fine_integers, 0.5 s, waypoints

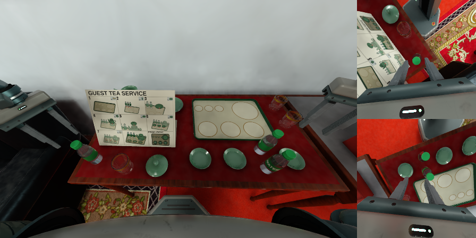R 374 -497 247, 0 1 -100, 49 87 1, 56. L 362 402 217, -10 -18 -98, -87 50 0, 57. Base. Head 0 50. Camera 131 -27 593, 64 1 -77, 0 -100 -2
37449,-49697,24667,8040,30359,126,5602,36244,40193,21665,14833,-25599,1515,5656,0,0,0,-11,8722

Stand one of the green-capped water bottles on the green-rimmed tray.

40449,-43822,21870,7989,30337,39,5602,36080,40284,21669,14839,-25607,1542,5656,-8,3,1,-17,8718
